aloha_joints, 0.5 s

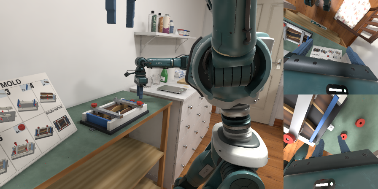R joints 62 61 -67 100 -103 91 2, 455 -326 928, 0 0 -100, 56 -83 -1, 45. L joints -11 136 47 101 -38 103 -138, 332 252 1308, 0 0 -100, 0 100 0, 110. Torso joints 430. Base. Camera 125 728 1262, 28 -92 -28, -95 -30 4
[-0.190, 2.375, 0.819, 1.757, -0.669, 1.803, -2.417, 1.00, 1.089, 1.056, -1.163, 1.743, -1.794, 1.593, 0.039, 0.41, 0.430, 0.000, 0.000, 0.000]

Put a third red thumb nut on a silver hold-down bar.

[-0.191, 2.375, 0.818, 1.757, -0.670, 1.804, -2.417, 1.00, 1.036, 1.065, -1.210, 1.592, -1.820, 1.469, -0.627, 0.41, 0.430, 0.000, 0.000, 0.000]
